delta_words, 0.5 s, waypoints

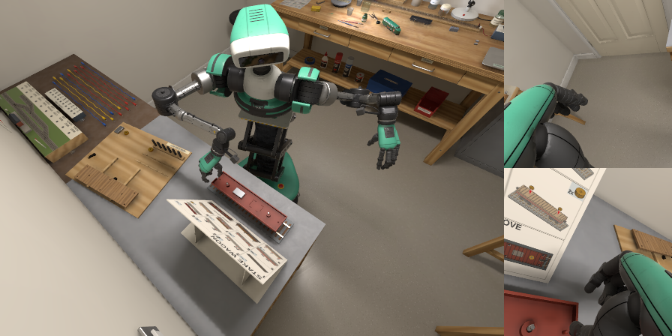R -218 877 530, 1 100 -2, -86 -1 -51, 25, tips 15 19 124, 15 74 125, 7 44 74, -10 40 66, -21 39 59. L 454 797 566, 0 100 0, -10 0 100, 96, tips 15 12 123, 21 -106 124, 4 -106 125, -13 -107 122, -28 -104 102. Base. Camera 1826, -5 84 55, 100 5 0

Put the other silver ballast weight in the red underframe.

R left 185 down 18 near 27 tipaway 1 cw 31 open 1t500500500i500500499m500500499r500500500l501499499 L right 0 B500500500
